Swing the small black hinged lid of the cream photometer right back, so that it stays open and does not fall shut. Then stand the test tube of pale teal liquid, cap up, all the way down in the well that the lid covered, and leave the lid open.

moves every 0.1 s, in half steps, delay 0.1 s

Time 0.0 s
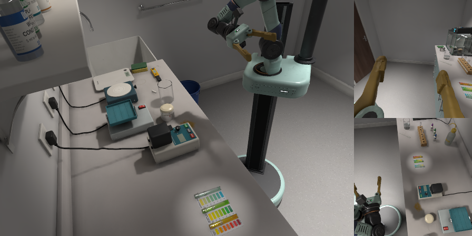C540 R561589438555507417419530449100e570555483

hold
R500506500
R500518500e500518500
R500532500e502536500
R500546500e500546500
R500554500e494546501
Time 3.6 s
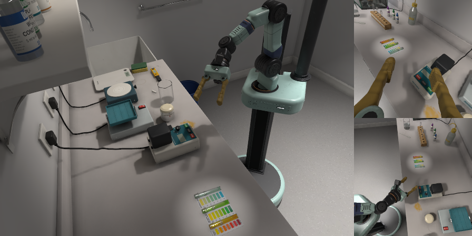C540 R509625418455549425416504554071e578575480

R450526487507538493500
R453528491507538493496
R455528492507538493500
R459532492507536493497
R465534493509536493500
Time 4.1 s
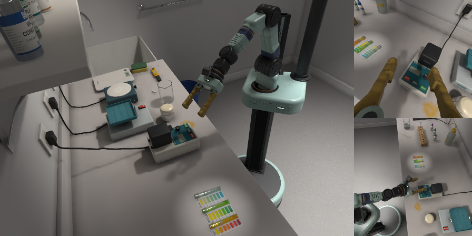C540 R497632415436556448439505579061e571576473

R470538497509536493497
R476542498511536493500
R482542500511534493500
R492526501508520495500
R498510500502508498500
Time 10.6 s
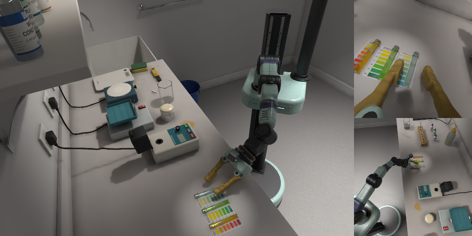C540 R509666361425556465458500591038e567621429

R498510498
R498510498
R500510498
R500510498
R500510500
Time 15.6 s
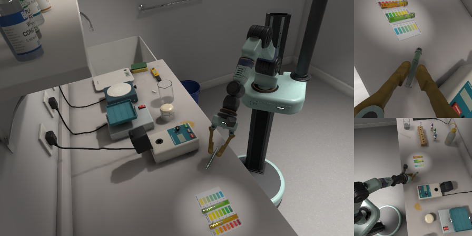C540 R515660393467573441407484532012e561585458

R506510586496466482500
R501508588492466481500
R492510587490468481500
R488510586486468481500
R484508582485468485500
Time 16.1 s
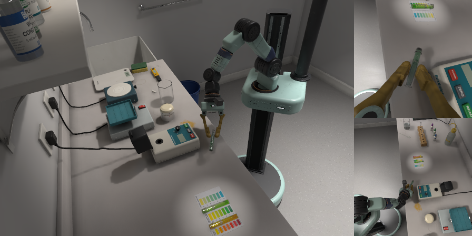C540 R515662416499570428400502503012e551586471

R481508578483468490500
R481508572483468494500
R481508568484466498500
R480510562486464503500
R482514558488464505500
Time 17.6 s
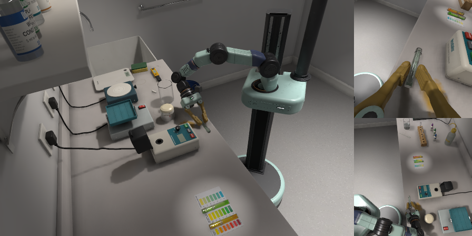C540 R509671443539556427412500453020e530612484

hold
R500500500502500502500
R502498498508500503500
R501498494517502508500
R503496492525502512500
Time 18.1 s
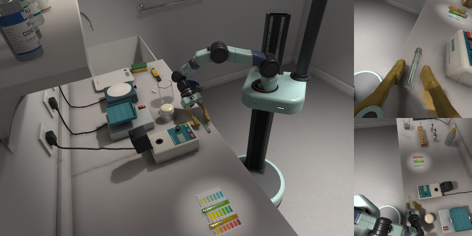C540 R510671442537561430412500453032e532608483

R503496492531502513500
R503498492534502515500
R503502492534502515500
R503504492534502515500
R503502494534502515500
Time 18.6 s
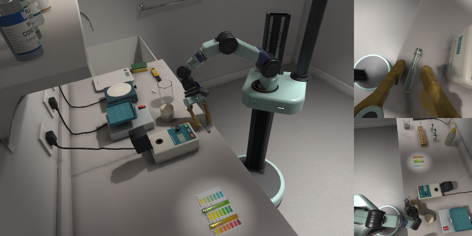C540 R510671440526584452411503455032e539596475

R503502494534502515500
R503502492534504515500
R503504492532502515500
R501504494532502515500
R501502494534502515500
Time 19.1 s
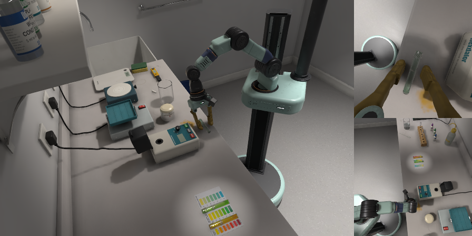C540 R511671438513597480409503458032e546591467

R501500492534502517500
R503502492534502517500
R503502494534504515500
R503500494534504515500
R501498492532502515500
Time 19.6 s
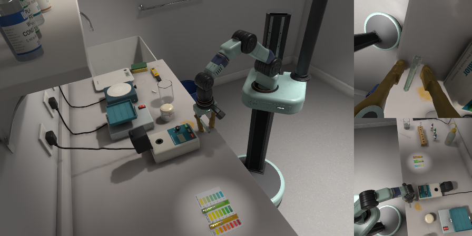C540 R512672436498599511408503461032e550592457

R501498492532502515500
R503498494534504515500
R503500494534504515500
R503500492534502515500
R501500492534502515500
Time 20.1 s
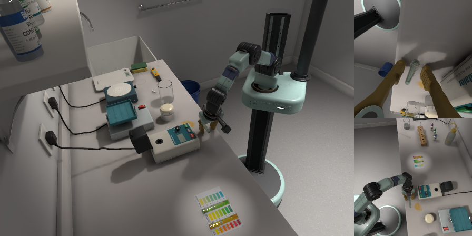C540 R513671434485590541407501464032e552600446

R501500494529502513500
R502500496519502508500
hold
hold
hold
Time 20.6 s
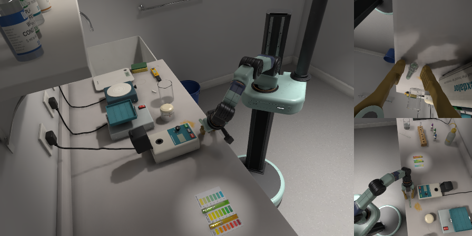C540 R513671433480582554406500466032e553607441

hold
R502502500500500500476
hold
hold
hold
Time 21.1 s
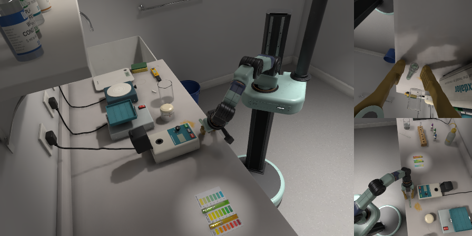C540 R513671433480582554406500466031e553607441

hold
hold
R500498500
R498488500
R496474498498500500500
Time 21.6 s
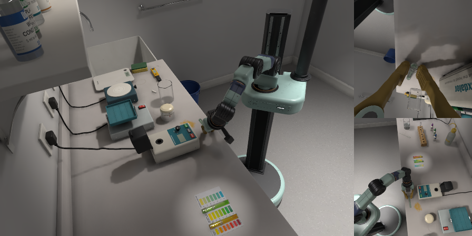C540 R513670433480582554406500465015e553607441

R492458497494502501500
R489446495488506501500
R489446495478512502500
R489452493470516505500
R487456491466516505500
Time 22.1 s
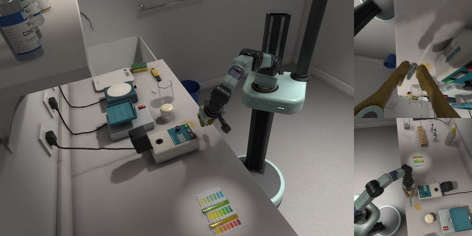C540 R510658431482589542404493473015e553599446

R483456490466516503500
R479456488466516503500
R477458488466518505500
R473462487466518505500
R468464485466516503500
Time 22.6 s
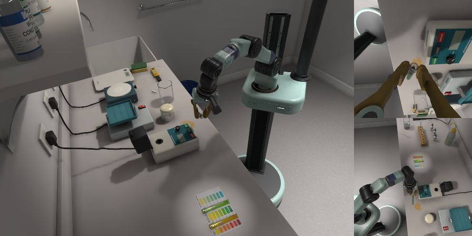C540 R505646428483598514402484493015e552592454

R466466483466516503500
R464468481466516505500
R460472482466516505500
R458476482464516505500
R456480480464518505500
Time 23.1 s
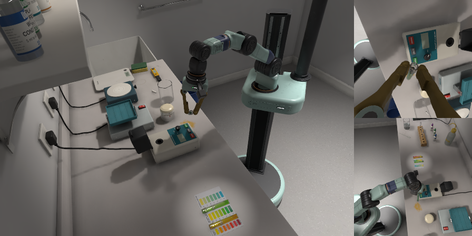C540 R495638424480597486403481513015e549592459

R454482478466518505500
R452484479466516505500
R452486479464516503500
R452484481464516503500
R454486480466518505500
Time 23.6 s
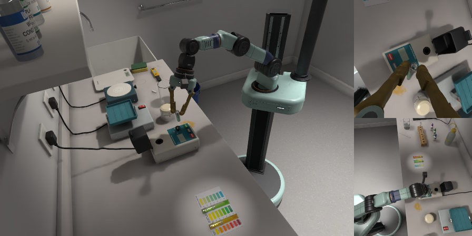C540 R483634418472587460407486533015e543595463

R454486480466518505500
R452488479464516505500
R452494477464516505500
R455502476466516505500
R464516477466516505500
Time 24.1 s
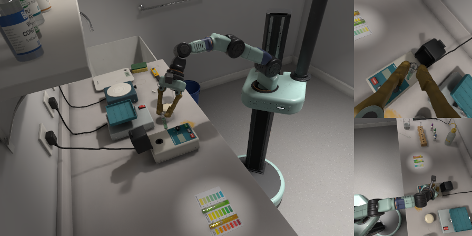C540 R470632413461570440414496550015e540598466

R472526481470516503500
R483530488482510502500
R491528491
R497518494
hold
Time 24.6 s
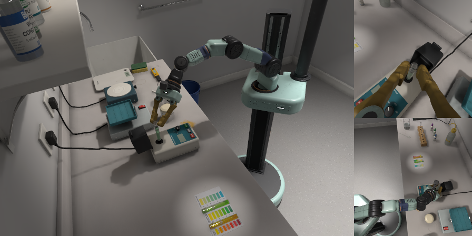C540 R466638409456560433418502557015e540599466

hold
hold
hold
hold
R498502500
